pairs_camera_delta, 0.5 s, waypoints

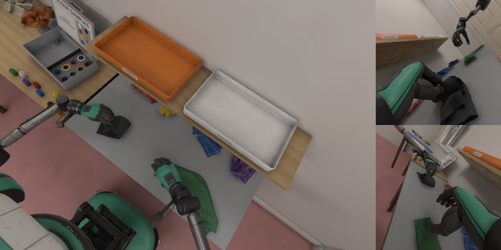R -117 201 837, -29 10 95, -48 -87 -6, 60, tips 15 9 124, 21 84 125, 4 85 125, -13 85 122, -28 86 110. L -372 -10 970, 65 45 61, -73 12 68, 0, tips 15 -41 125, 23 -55 127, 3 -53 127, -13 -47 121, -28 -49 109. Base. Camera 978, 11 -39 -91

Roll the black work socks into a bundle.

R: position x=+0 y=+0 z=+0 grip=+1 thumb thumb_x=+0 thumb_y=+0 thumb_z=+0 index index_x=+0 index_y=+0 index_z=+0 middle middle_x=+0 middle_y=+0 middle_z=+0 ring ring_x=+0 ring_y=+0 ring_z=+0 little little_x=+0 little_y=+0 little_z=+0 | L: position x=-12 y=+0 z=+6 rotation rx=+0.2 ry=-0.9 rz=-2.1 thumb thumb_x=+7 thumb_y=-45 thumb_z=-27 index index_x=-5 index_y=+31 index_z=-16 middle middle_x=+2 middle_y=+15 middle_z=-8 ring ring_x=+0 ring_y=+0 ring_z=+0 little little_x=+0 little_y=+0 little_z=+0 | base forward=+0 left=+0 turn_left=+0.0
